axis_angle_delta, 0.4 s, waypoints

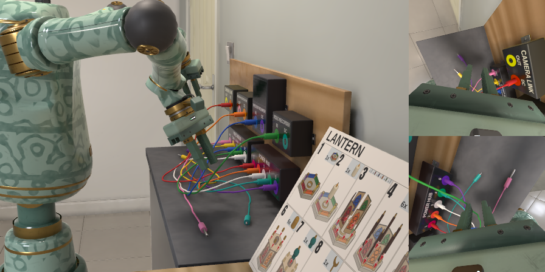R 427 -224 131, 43 -18 -88, -75 -62 -24, 23. L 477 319 210, 36 27 -89, 84 -51 19, 23. Base. Camera 230 -1344 442, 16 96 -21, 99 -17 0

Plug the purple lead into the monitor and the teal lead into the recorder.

right position: 1.0 -5.4 -6.5; rotation: -0.10 0.15 -0.98 21.7
left position: -0.8 3.6 -7.4; rotation: 0.08 0.18 0.98 24.4
base: 0.0 0.0 0.0
